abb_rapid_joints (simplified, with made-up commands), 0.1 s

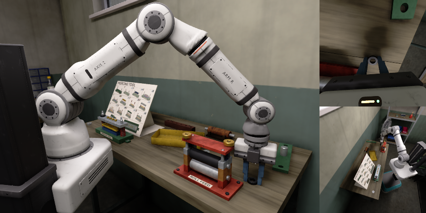R joints 87 51 86 0 43 -67, 93 -611 13, 0 1 -100, -34 -94 0, 29. Torso joints 540. Base. Camera -494 -453 402, 95 20 -25, 20 -98 -5
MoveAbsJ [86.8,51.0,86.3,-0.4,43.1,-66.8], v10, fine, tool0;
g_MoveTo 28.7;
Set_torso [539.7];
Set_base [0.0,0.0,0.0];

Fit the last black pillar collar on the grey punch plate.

MoveAbsJ [86.6,50.4,86.7,-0.4,43.1,-66.6], v30, fine, tool0;
g_MoveTo 0.0;
Set_base [-0.2,0.0,0.0];
